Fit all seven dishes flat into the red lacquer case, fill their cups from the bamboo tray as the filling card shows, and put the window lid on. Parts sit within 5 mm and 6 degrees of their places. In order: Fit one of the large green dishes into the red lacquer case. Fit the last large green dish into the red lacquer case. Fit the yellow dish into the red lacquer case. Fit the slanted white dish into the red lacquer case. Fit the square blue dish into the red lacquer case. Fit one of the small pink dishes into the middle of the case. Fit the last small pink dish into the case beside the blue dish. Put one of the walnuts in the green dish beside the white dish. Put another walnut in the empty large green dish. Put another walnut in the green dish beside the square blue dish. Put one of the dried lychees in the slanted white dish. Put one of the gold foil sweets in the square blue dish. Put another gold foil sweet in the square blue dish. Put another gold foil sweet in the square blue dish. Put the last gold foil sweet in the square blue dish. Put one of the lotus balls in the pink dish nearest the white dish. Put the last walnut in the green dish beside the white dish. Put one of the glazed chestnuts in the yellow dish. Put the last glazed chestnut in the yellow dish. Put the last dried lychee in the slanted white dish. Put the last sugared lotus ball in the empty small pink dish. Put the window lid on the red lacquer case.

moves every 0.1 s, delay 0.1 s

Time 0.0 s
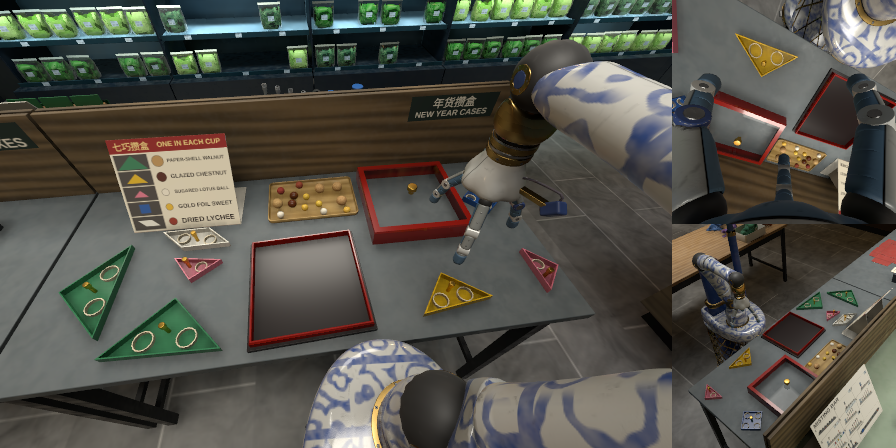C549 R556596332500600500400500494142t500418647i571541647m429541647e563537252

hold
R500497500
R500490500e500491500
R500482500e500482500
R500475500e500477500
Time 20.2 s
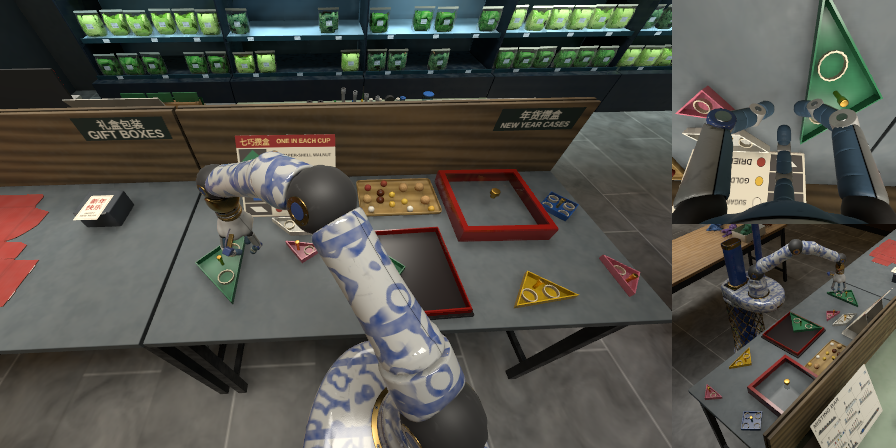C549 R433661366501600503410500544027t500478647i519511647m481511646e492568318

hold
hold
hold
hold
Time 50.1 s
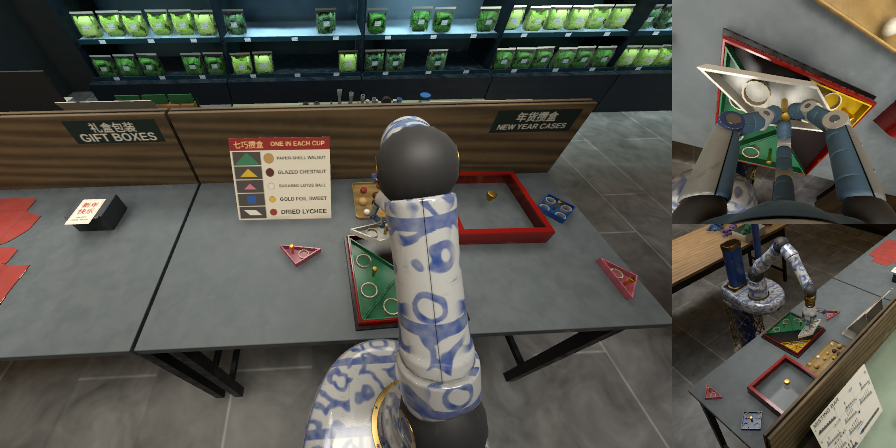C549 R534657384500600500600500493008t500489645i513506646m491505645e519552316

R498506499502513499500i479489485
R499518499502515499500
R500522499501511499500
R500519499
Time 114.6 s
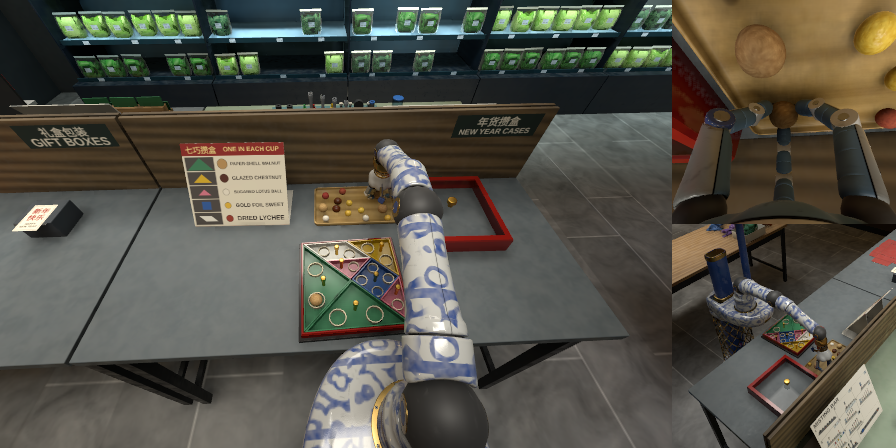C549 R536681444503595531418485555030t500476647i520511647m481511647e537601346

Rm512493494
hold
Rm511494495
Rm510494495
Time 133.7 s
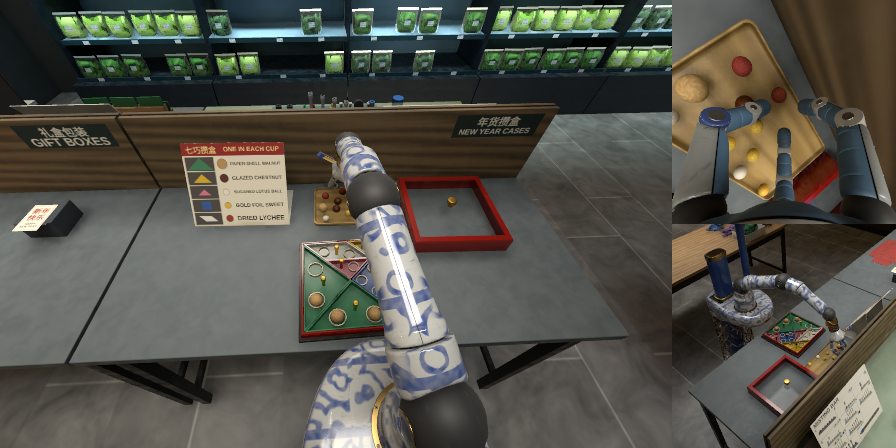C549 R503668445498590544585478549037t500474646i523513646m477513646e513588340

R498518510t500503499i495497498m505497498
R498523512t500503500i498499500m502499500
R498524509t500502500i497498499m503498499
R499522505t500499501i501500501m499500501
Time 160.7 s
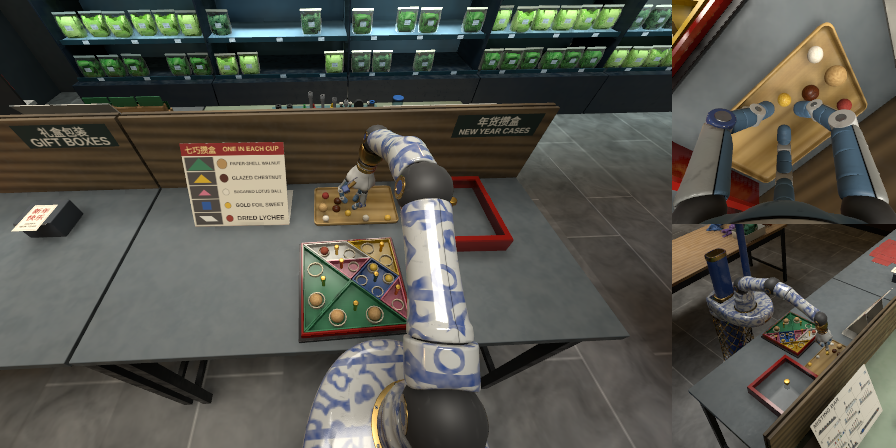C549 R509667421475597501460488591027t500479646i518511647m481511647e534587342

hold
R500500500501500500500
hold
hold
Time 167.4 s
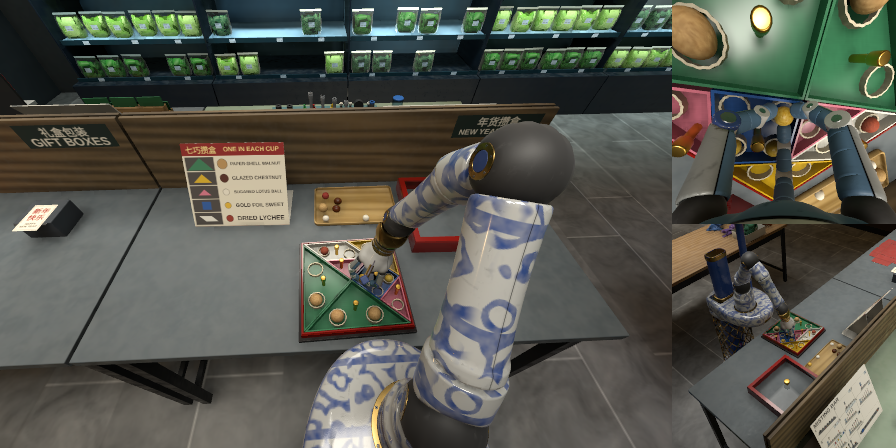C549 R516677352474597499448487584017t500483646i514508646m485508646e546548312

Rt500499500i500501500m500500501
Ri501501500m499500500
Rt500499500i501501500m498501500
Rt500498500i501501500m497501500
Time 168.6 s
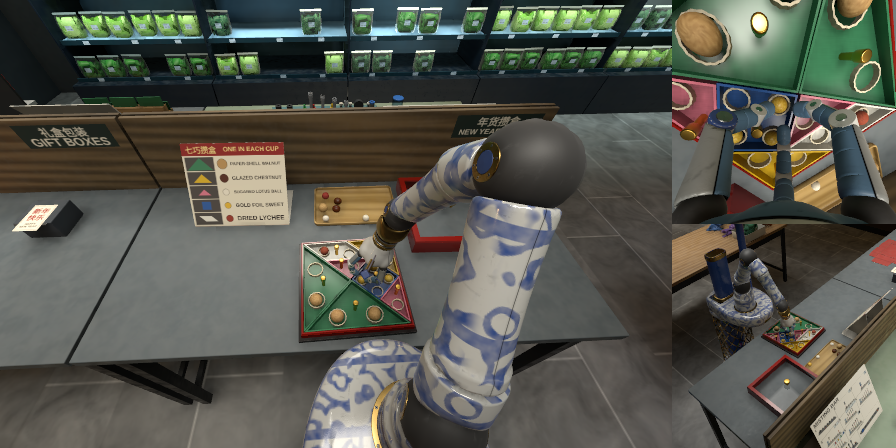C549 R516669354476597498447488584026t500479647i518510646m481511647e544544306

R515485543497497489500
R519498555497497486500
R521502558497496485500
R521503559497496484500
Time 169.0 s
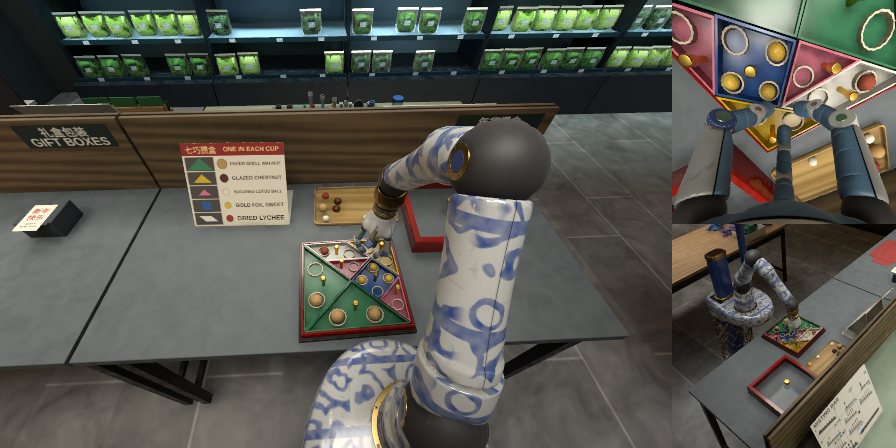C549 R524665373492599493442501582027t500479647i518511647m481511647e539550316

R521504559498496484500
R521505560498496484500
R521504558499496484500
R520504556499496484500
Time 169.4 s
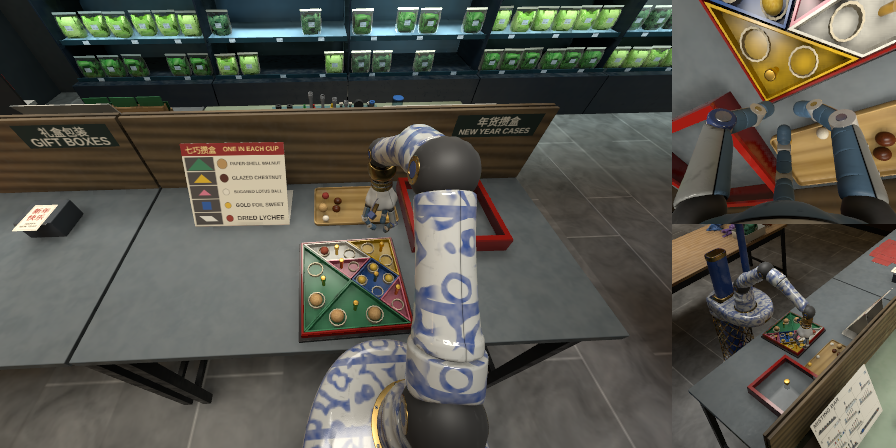C549 R533666398514598489440518578027t500478647i518511647m481511647e533568332

R518504551499496485500
R514504541500497488500
R510504529500498492500
R505502516501498495500
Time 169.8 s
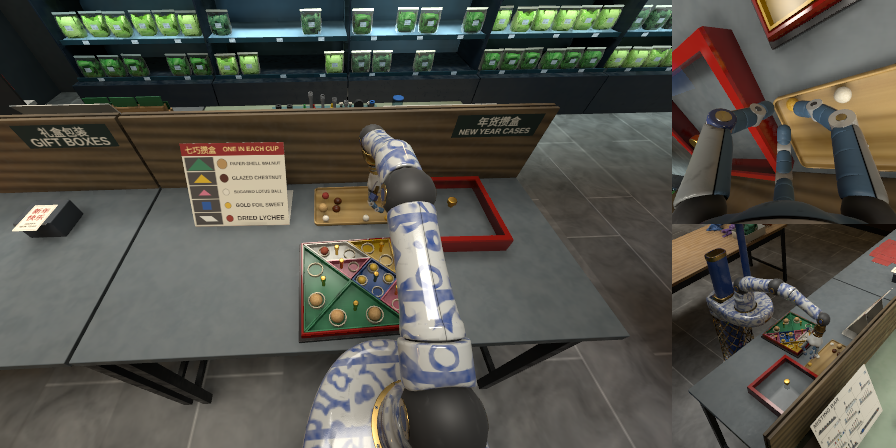C549 R540667414530595487441529575027t500478647i518511647m481511647e528591343

hold
R501500502
hold
hold
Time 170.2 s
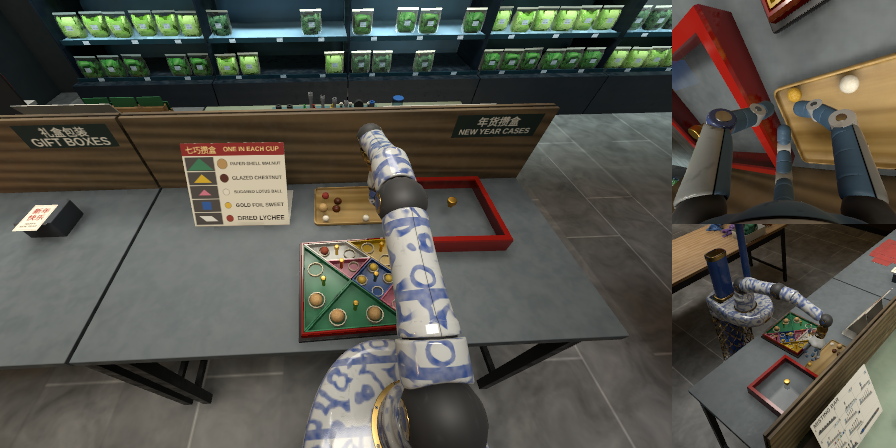C549 R541667416532594489440530575027t500478647i518511647m481511647e527594344

hold
R500502499i501500500
R501509499t500499500i501501500m499500500
R501517499
R501525499
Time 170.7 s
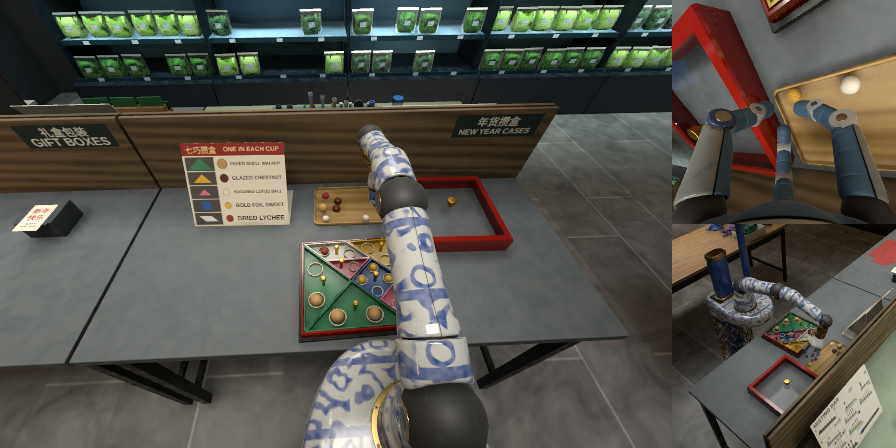C549 R541670416532594489440530575027t500478647i519511647m481511647e527594344

R501529499500501500500
R501525499
R501520500
R500511500
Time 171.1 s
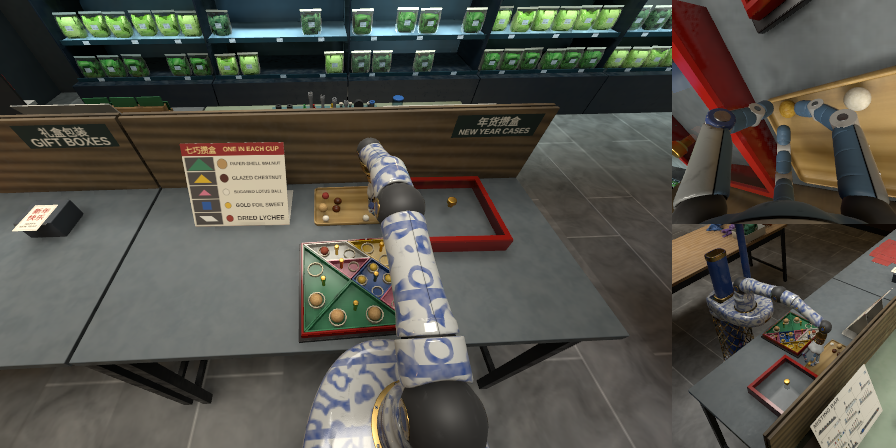C549 R541680416532594488441530575028t500478647i519511647m481511647e527600345

hold
hold
hold
Rt500505500i497498501m505497500
hold
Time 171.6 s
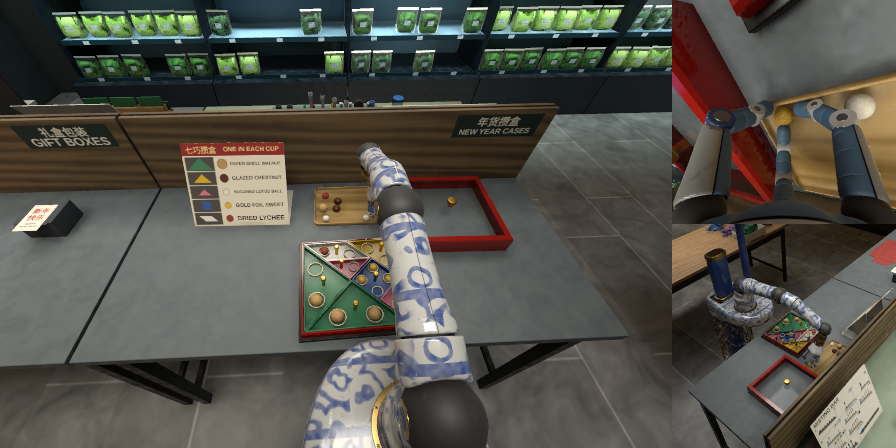C549 R541682416532594488441530575027t500478647i518510646m481511647e527600345

Rt500505500i496498500m505497500
Rt500502499i497498498m504498498
Rt500505497i493496496m507496496
Ri494497497
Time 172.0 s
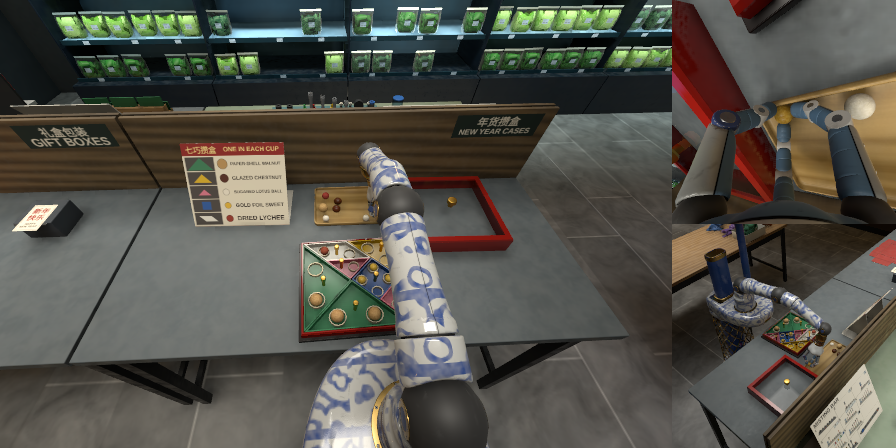C549 R541682416532594488441530575018t500482647i515508646m485508647e527600345

Rt500506498
hold
hold
Rt500503499i497498499m503498499
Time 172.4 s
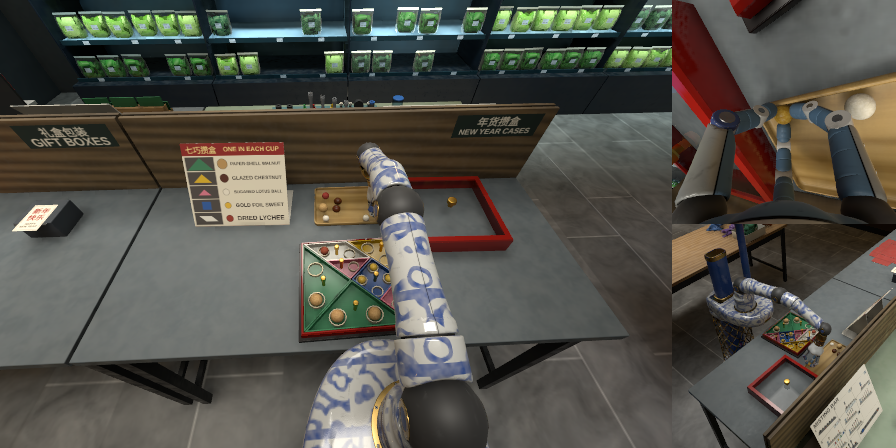C549 R541682416532594488441530575017t500483646i514508646m486508646e527600345

Rt500500499i500499500m500499500
Rt500499500i501500500m499500500
Rt500498500i501501500m499501500
Rt500498500i501501500m499501500
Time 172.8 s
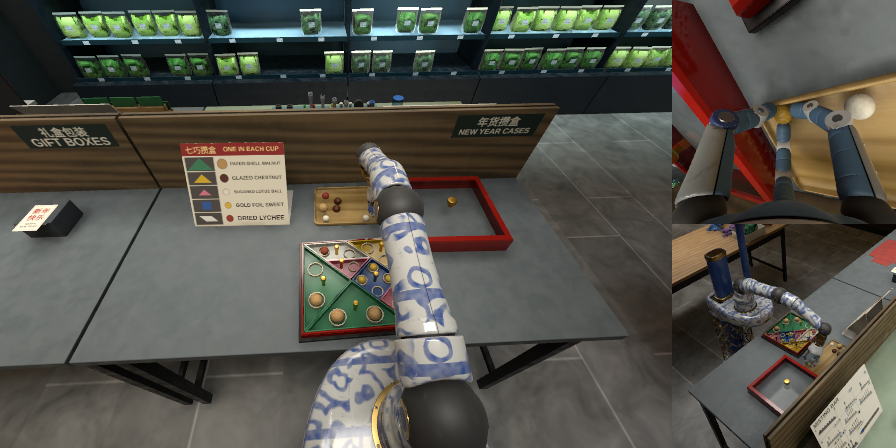C549 R541682416532594488441530575019t500481646i515508646m485508646e527600345

hold
Ri501501500m499501500
Ri502501500m498501500
R501500500m498501500
R501502500t500499500m498501500
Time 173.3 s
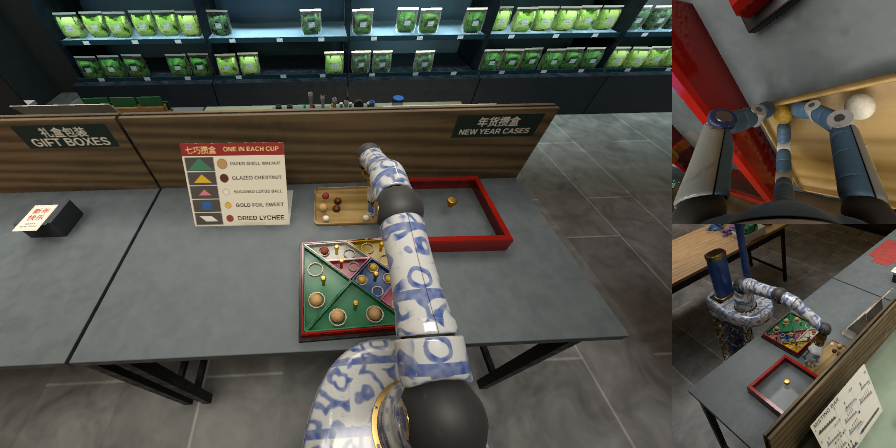C549 R541682416532594488441530575023t500480646i517510646m483509646e527600345

R501503500m499501500
Ri502501501
R500500500i502502502
Rt500500501i503502502
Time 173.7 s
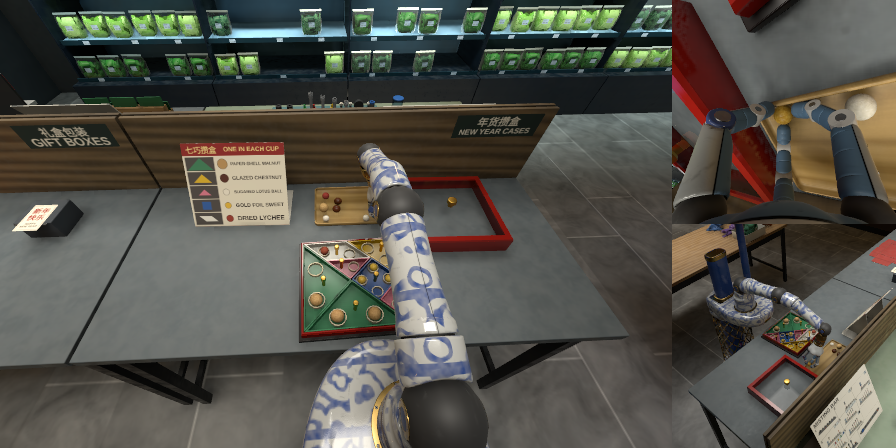C549 R541683416532594488441529575024t500479646i516509645m482510646e528601346

Ri503503502
hold
Ri504503502
hold
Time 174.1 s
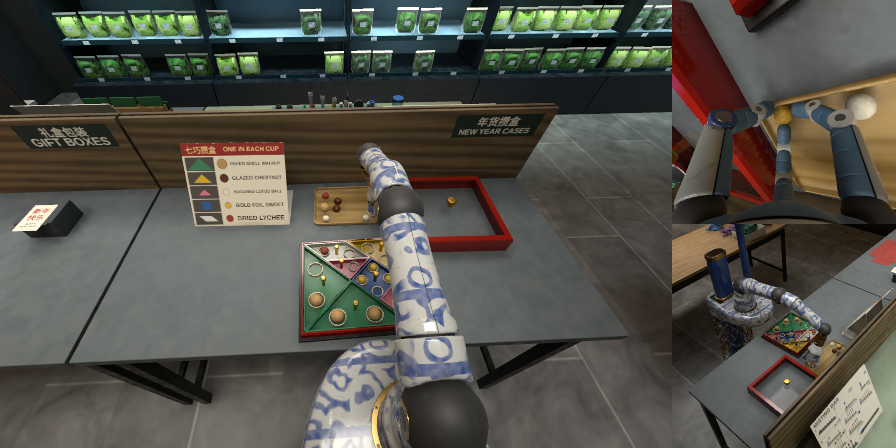C549 R541683416532594488441529575024t500479647i517509646m482510646e528600345

Ri504504502
hold
Ri505504502
Rt500505500i498499501m504498500
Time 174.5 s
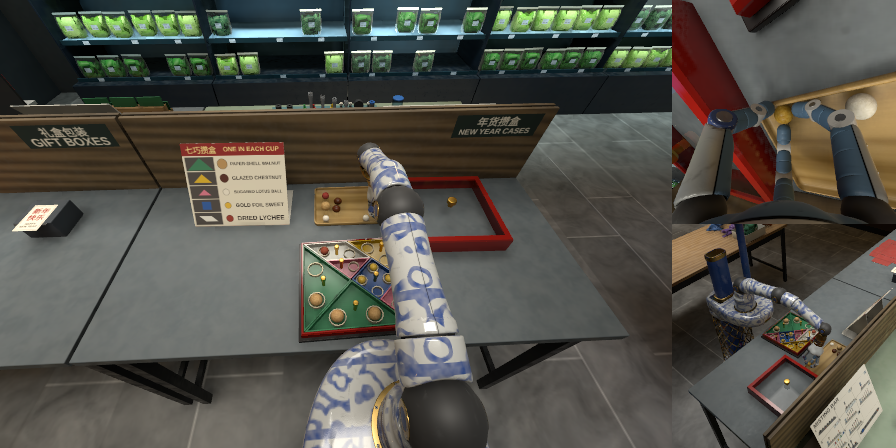C549 R541682416532594488441530575025t500479647i517509646m482510646e527600345

Ri497499501
Rt500502499i499500500m502499500
Rt500505498i496498498m504498498
Rt500507497i495497497m505497497
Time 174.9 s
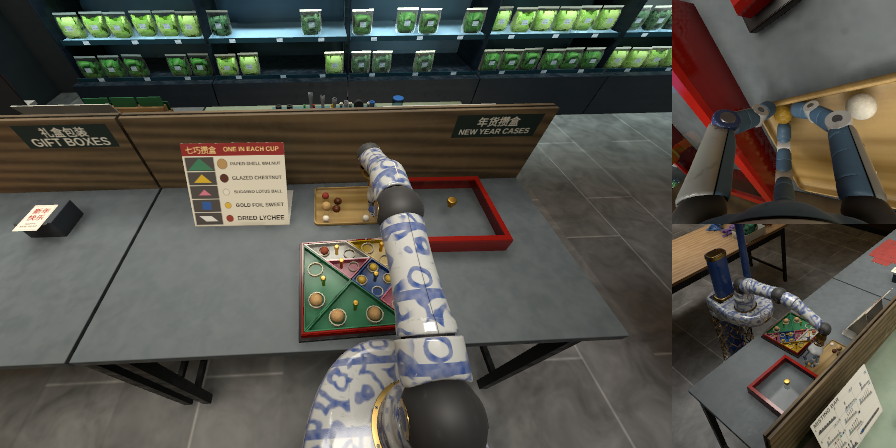C549 R541682416532594488441530575020t500480647i515509646m485509647e527600346

hold
Rt500507497i495497497m505497497
Ri495497498m505497498
hold
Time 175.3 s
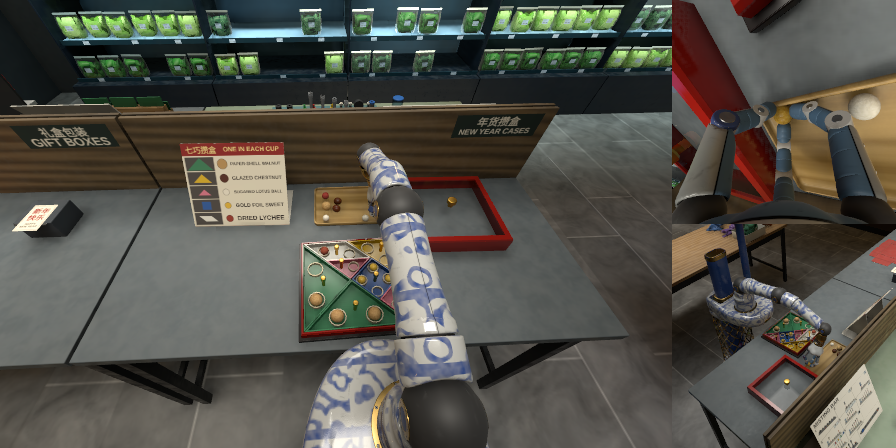C549 R541682416532594488441530575017t500481647i513508645m486508645e527600346

hold
hold
hold
R500500500500500500500
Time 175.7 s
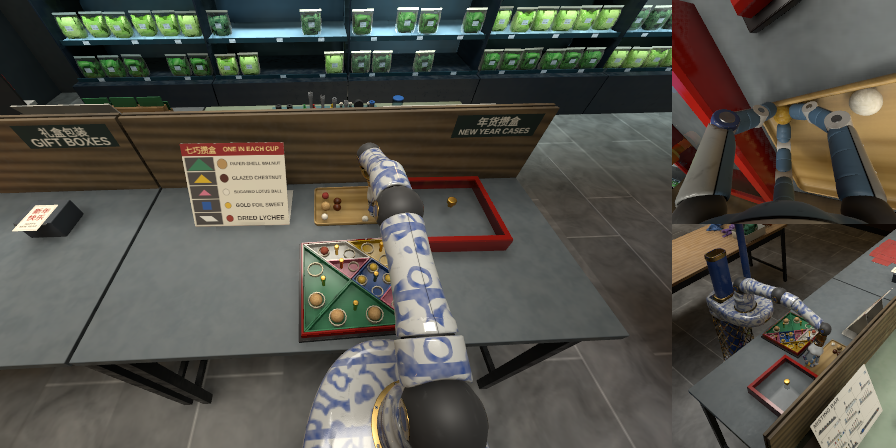C549 R541682416532594488441530575017t500482647i513508646m486508646e527600346

hold
hold
hold
hold
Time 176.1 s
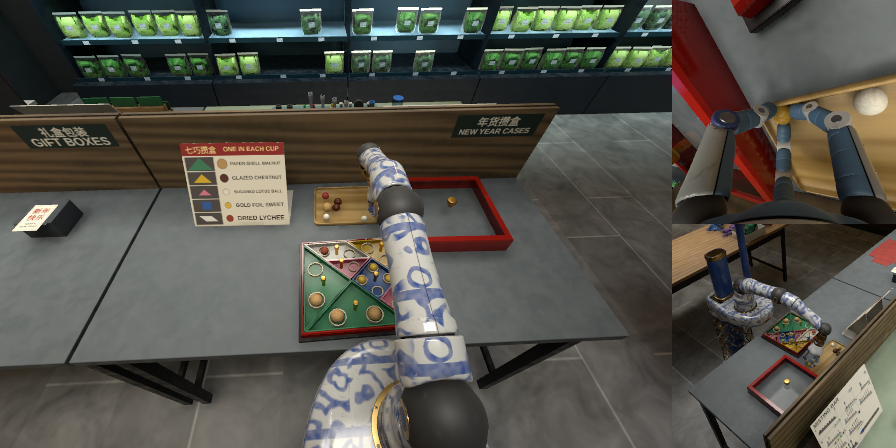C549 R542682416533594488441530575017t500482646i513508646m486508646e527600345

Rt500503499i498498499m503499499
Rt500501500i499500500m501500500
Rt500499500i501500500m499500500
Rt500498500i501501500m498501500
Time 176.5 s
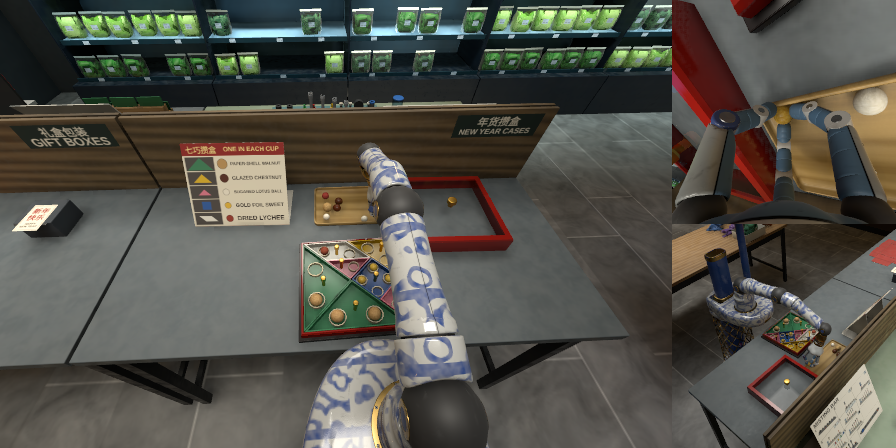C549 R541682416533594488441530575018t500482647i514508646m486508646e527600345

Rt500498500i502501500
Rt500498500
hold
Rm499500500
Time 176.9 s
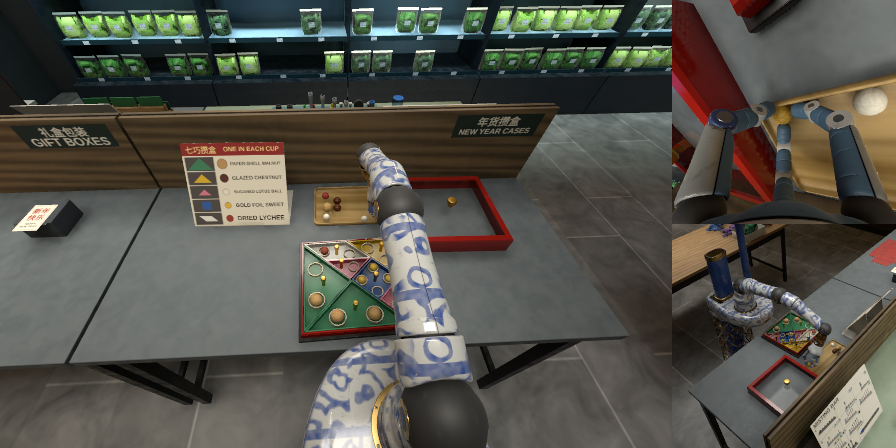C549 R541682416533594488441530575022t500479647i515509646m484509646e527600345

R500501500
R501503500
R501504500
R500500500t500501500i501501500
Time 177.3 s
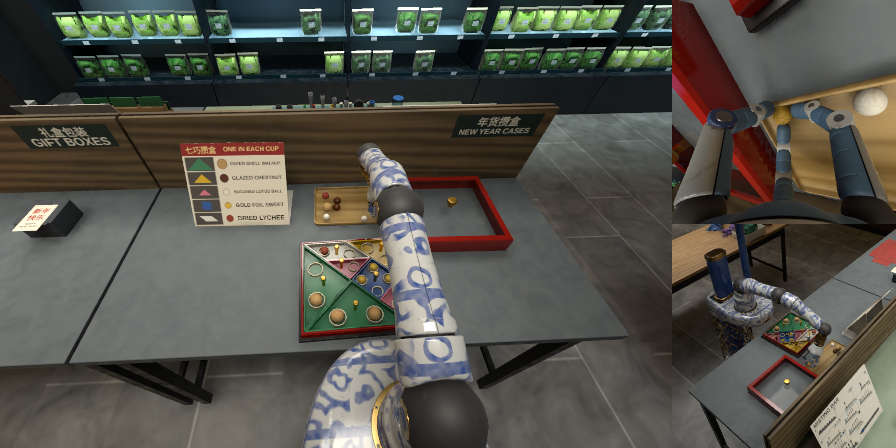C549 R542683416532594488441530575022t500479647i515509645m483509646e528601346

hold
hold
hold
hold
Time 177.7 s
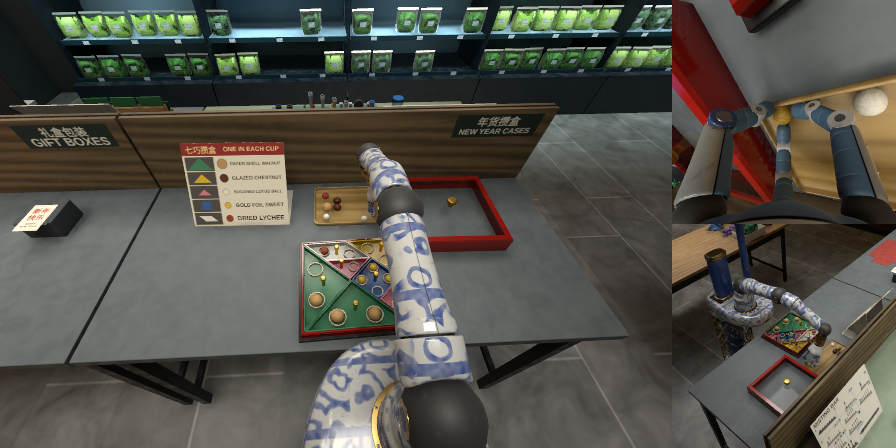C549 R541683416533594488441530575023t500479647i516509645m483509646e527601346

hold
Ri501500502m501500501
Ri499499502m503499501
Ri500500501m501500500
Rt500505498i497498498m505497497
Rt500510497i493496496m509495495
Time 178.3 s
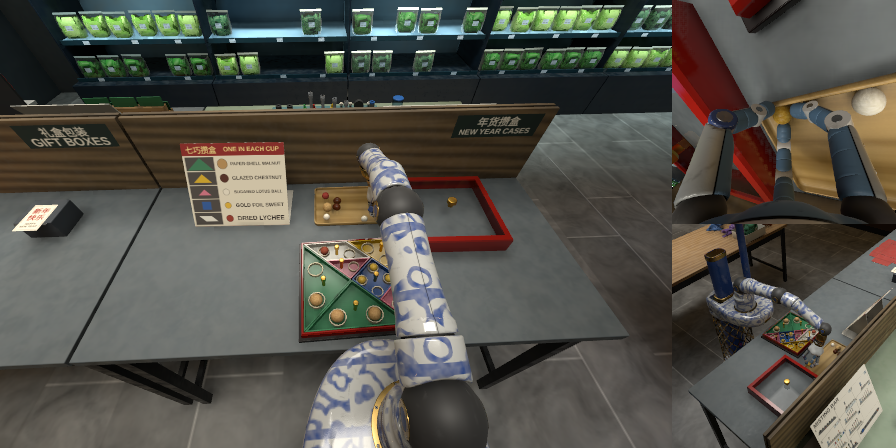C549 R541683416532594488441530575020t500480647i514508646m485509646e527601345

Rt500507498i495497498m506496497
hold
hold
Ri496498498
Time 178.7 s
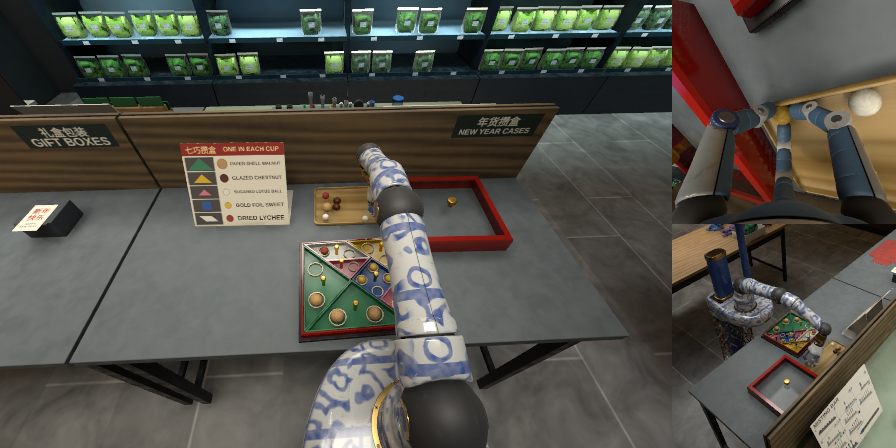C549 R541682416533594488441530575017t500481646i513508646m486508646e527601346

hold
hold
R500497500
R500493500
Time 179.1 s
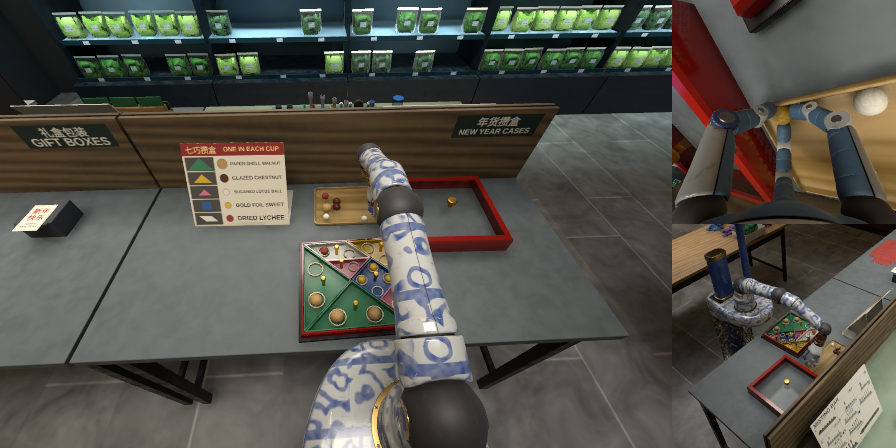C549 R541682416533594488441530575017t500482646i513508645m486508646e527600345

R500490500i496497498m507496497
R500491500t500506497i494496497m508496496
R500494500
hold
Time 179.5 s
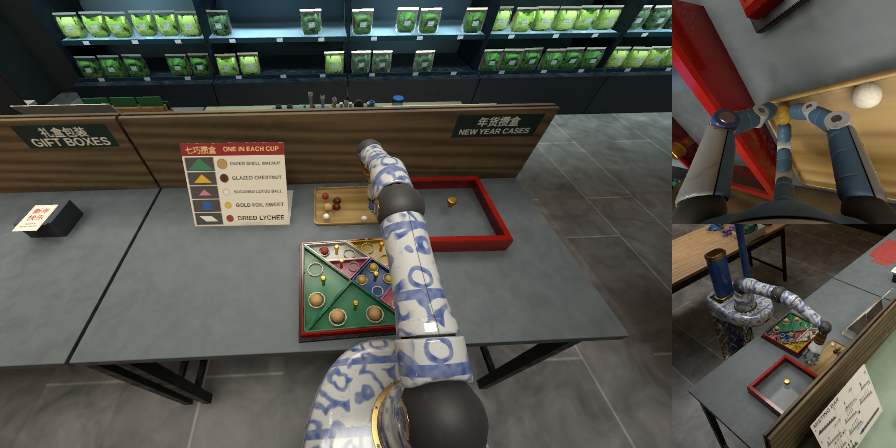C549 R541679416532594488441530575016t500482646i513508645m486509646e527598345

hold
hold
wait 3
R500492500
R500482499
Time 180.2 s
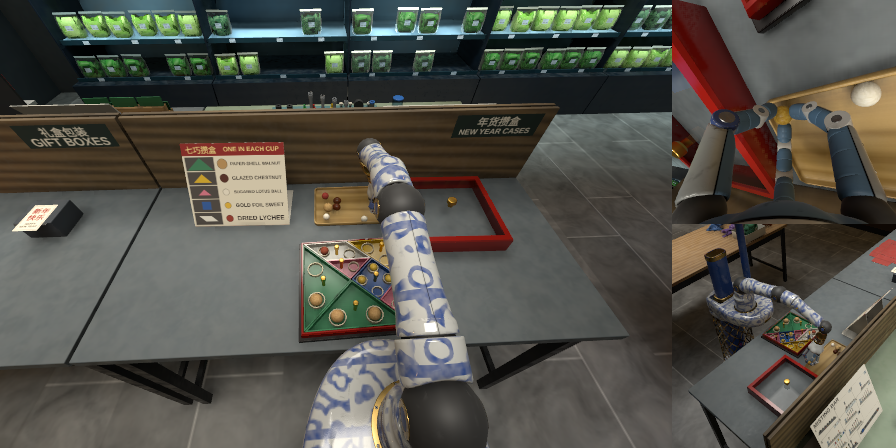C549 R541679416533594488441530575016t500482646i513508645m486509646e527598345

R499469495500501500500
R498463488500502501500i493497497
R494469471499506501500
R490481453499509502500
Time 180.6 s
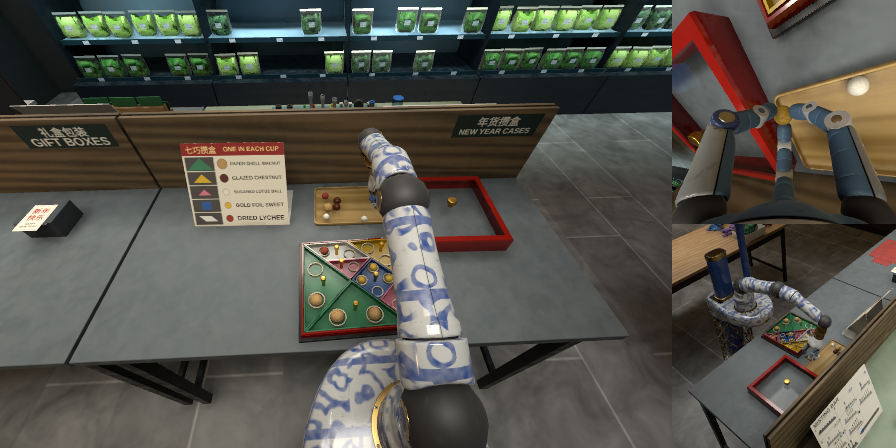C549 R541666412532594488442529576016t500483646i513508645m486509646e528583340

R487490442499511503500t500507497i491496495m509494495
R487494439499512503500t500508497i490495495m510493495
R487496438499513503500i490495494m511493494
R486496437499513503500
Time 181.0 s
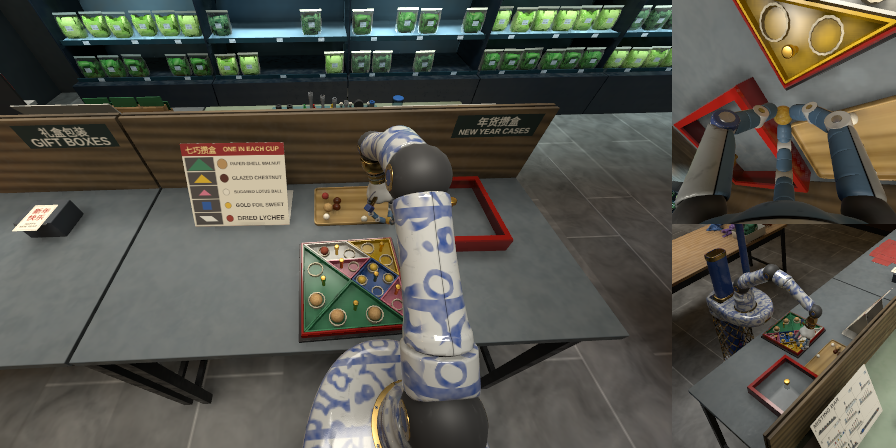C549 R536662389526595483454528584016t500483646i512508645m486508646e527561327

R486496437499513504500
R486498438499513504500i491495495
R487502438499514504500
R488507440499514503500
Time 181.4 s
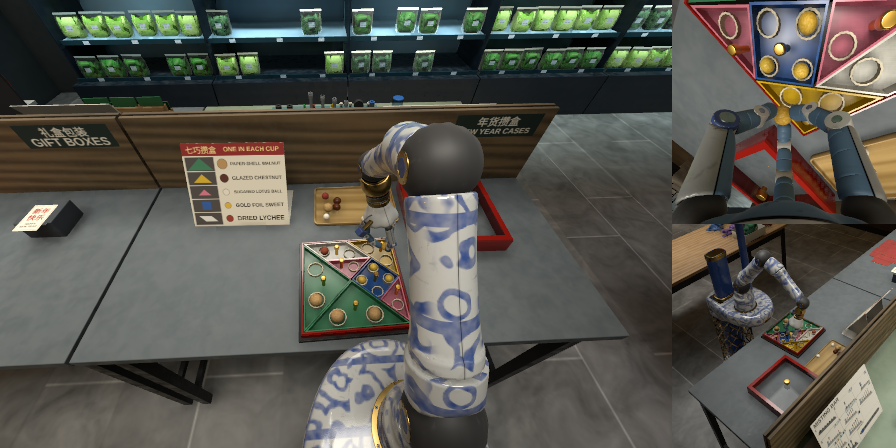C549 R530661363519596480469525592016t500483646i512508645m486508646e527547312

R491518450499512503500
R494527463499509503500
R497529479499506502500
R499522491499503501500
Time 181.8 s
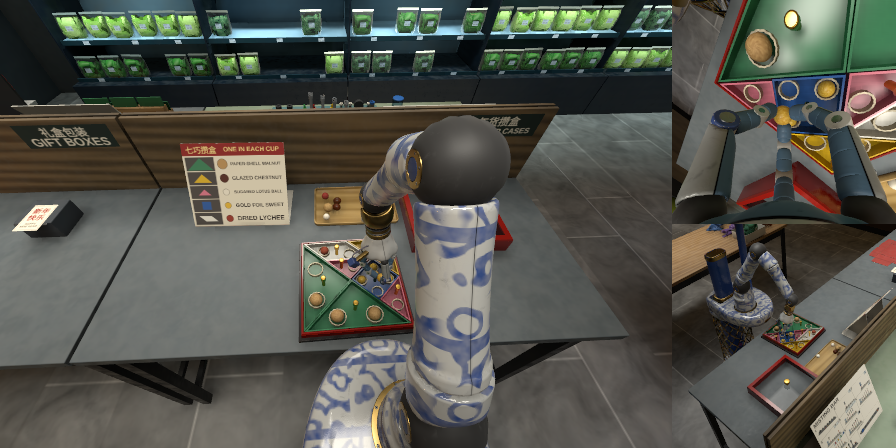C549 R526670344512597477482524595016t500483646i512508645m486508646e527545309

R500512498
R500504500t500507497i493496497m510495495
Rt500505498i495497498m508496496
hold
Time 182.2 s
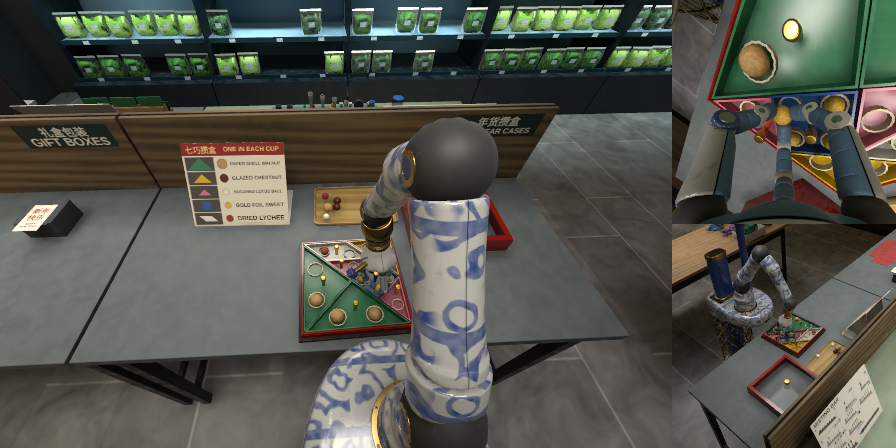C549 R526674343511597477484525595016t500483646i513508645m486509646e526547311

Ri494497497
hold
hold
R500501500
R499503501
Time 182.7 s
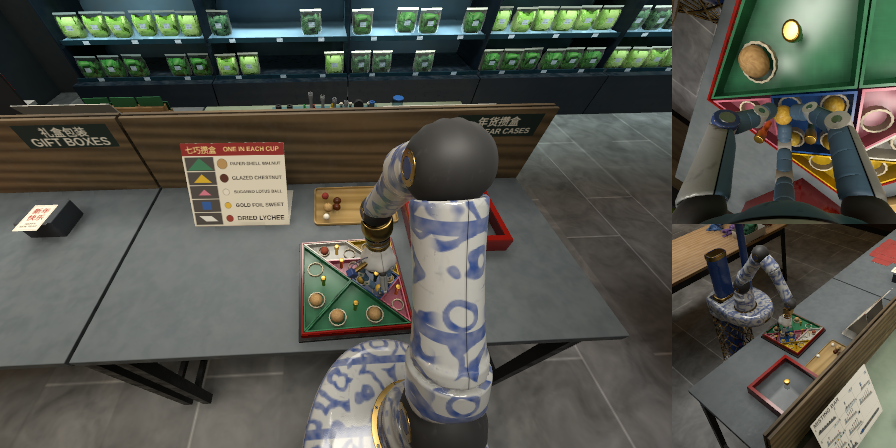C549 R526674343511597477484525595016t500483646i513508645m486509646e527547311

R499505502
R500505501
R500505500
R500506500
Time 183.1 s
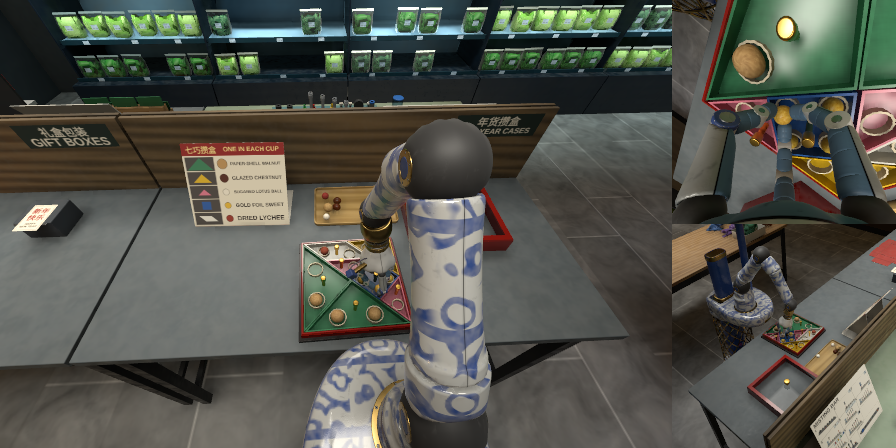C549 R526676343511597476484525595016t500483646i513508645m486509646e526548313

hold
R500502500
hold
hold
hold
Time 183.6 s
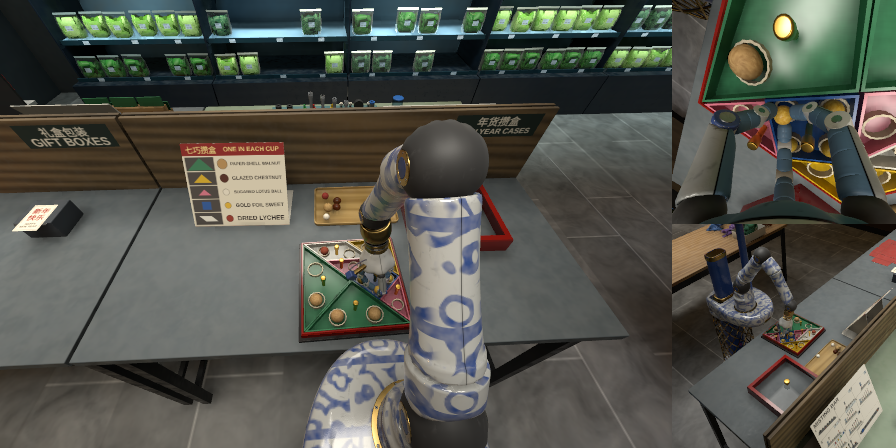C549 R526677343511597476484525595016t500483646i513508645m486509646e526549314

Rt500503499i497498498m504498498
Rt500501500i499500500m501500500
Rt500499500i501500500m499500500
Rt500498500i501501500m499500500
Rt500497500i502501500m498501500
